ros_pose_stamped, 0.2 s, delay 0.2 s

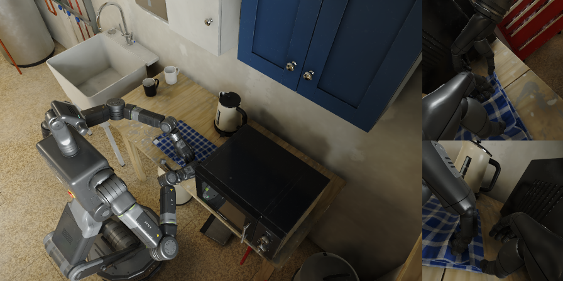R 438 -271 890, 46 7 -89, 86 -28 42, 47, tips 15 15 125, 21 77 125, 4 77 125, -13 78 122, -27 79 109. L 435 -170 878, 0 -2 -100, 5 100 -2, 56, tips 15 -12 124, 21 -85 125, 4 -81 125, -13 -81 122, -28 -83 109. Camera -132 -910 2261, 44 42 -80, 68 -73 0
right_pose: {position: {x: 0.4383, y: -0.2707, z: 0.8901}, orientation: {x: 0.771, y: 0.590, z: 0.210, w: 0.115}}
right_gripper: {position: 0.0472}
right_thumb: {thumb_x: 0.0145, thumb_y: 0.0146, thumb_z: 0.1245}
right_index: {index_x: 0.0209, index_y: 0.0768, index_z: 0.1254}
right_middle: {middle_x: 0.0041, middle_y: 0.0769, middle_z: 0.1251}
right_ring: {ring_x: -0.0127, ring_y: 0.0778, ring_z: 0.1218}
right_little: {little_x: -0.0274, little_y: 0.0792, little_z: 0.1093}
left_pose: {position: {x: 0.4351, y: -0.1696, z: 0.8776}, orientation: {x: 0.026, y: 1.000, z: -0.012, w: 0.001}}
left_gripper: {position: 0.0561}
left_thumb: {thumb_x: 0.0148, thumb_y: -0.0115, thumb_z: 0.1245}
left_index: {index_x: 0.0208, index_y: -0.0846, index_z: 0.1254}
left_middle: {middle_x: 0.0040, middle_y: -0.0807, middle_z: 0.1254}
left_ring: {ring_x: -0.0126, ring_y: -0.0808, ring_z: 0.1217}
left_little: {little_x: -0.0279, little_y: -0.0825, little_z: 0.1092}

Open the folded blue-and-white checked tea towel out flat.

right_pose: {position: {x: 0.4380, y: -0.2706, z: 0.8886}, orientation: {x: 0.771, y: 0.590, z: 0.209, w: 0.114}}
right_gripper: {position: 0.0486}
right_thumb: {thumb_x: 0.0145, thumb_y: 0.0139, thumb_z: 0.1245}
right_index: {index_x: 0.0209, index_y: 0.0765, index_z: 0.1254}
right_middle: {middle_x: 0.0041, middle_y: 0.0766, middle_z: 0.1251}
right_ring: {ring_x: -0.0127, ring_y: 0.0776, ring_z: 0.1217}
left_pose: {position: {x: 0.4348, y: -0.1638, z: 0.8758}, orientation: {x: 0.026, y: 1.000, z: -0.013, w: 0.000}}
left_gripper: {position: 0.0516}
left_thumb: {thumb_x: 0.0149, thumb_y: -0.0133, thumb_z: 0.1245}
left_index: {index_x: 0.0208, index_y: -0.0796, index_z: 0.1254}
left_middle: {middle_x: 0.0040, middle_y: -0.0809, middle_z: 0.1254}
left_ring: {ring_x: -0.0125, ring_y: -0.0807, ring_z: 0.1217}
left_little: {little_x: -0.0278, little_y: -0.0827, little_z: 0.1092}
